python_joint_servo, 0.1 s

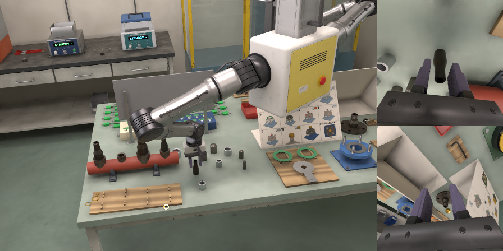R joints 8 109 -23 137 -87 66 9, 299 -420 338, 0 0 -100, 52 -85 0, 34. L joints 51 65 -106 127 41 -64 47, 263 293 64, 0 0 -100, 50 86 0, 33. Torso joints 469. Base. Camera -836 1116 1045, 70 -51 -50, -61 -79 -6
right.servo_j([0.142, 1.902, -0.406, 2.386, -1.519, 1.159, 0.162])
right.gripper.move(0.034)
left.servo_j([0.885, 1.135, -1.844, 2.219, 0.717, -1.109, 0.813])
left.gripper.move(0.033)
torso.move(0.469)
base.move(0.000, 0.000, 0.000)

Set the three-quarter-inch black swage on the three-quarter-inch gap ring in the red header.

left.gripper.move(0.012)
